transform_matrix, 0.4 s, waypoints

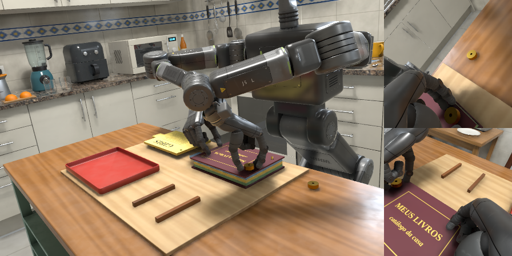R 430 -4 56, -13 46 -88, 96 27 0, 34, tips 16 13 124, 15 80 125, 6 44 74, -10 40 67, -22 39 60. L 478 169 61, 0 0 -100, 91 -41 1, 31, tips 15 -24 124, 24 -69 126, 7 -70 125, -10 -40 66, -21 -40 59. Base. Camera 1057 673 395, -61 -74 -29, -75 66 -12
right matrix: -0.242 0.962 -0.128 0.430 0.847 0.274 0.455 -0.004 0.473 0.002 -0.881 0.056; gripper: 0.034; thumb: 0.016 0.013 0.124; index: 0.015 0.080 0.125; middle: 0.006 0.044 0.074; ring: -0.010 0.040 0.067; little: -0.022 0.039 0.060
left matrix: 0.411 0.912 0.004 0.478 0.912 -0.411 -0.003 0.169 -0.001 0.005 -1.000 0.061; gripper: 0.031; thumb: 0.015 -0.024 0.124; index: 0.024 -0.069 0.126; middle: 0.007 -0.070 0.125; ring: -0.010 -0.040 0.066; little: -0.021 -0.040 0.059
base: 0.000 0.000 0.000

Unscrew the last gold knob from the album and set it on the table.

right matrix: -0.243 0.962 -0.126 0.429 0.848 0.274 0.454 -0.005 0.471 0.003 -0.882 0.052; thumb: 0.012 0.013 0.124; index: 0.015 0.081 0.125; middle: 0.006 0.044 0.075; little: -0.021 0.039 0.060
left matrix: 0.394 0.919 0.004 0.478 0.919 -0.394 -0.002 0.170 0.000 0.004 -1.000 0.061; gripper: 0.018; thumb: 0.015 -0.030 0.124; index: 0.024 -0.060 0.125; middle: 0.007 -0.063 0.125; little: -0.022 -0.039 0.059
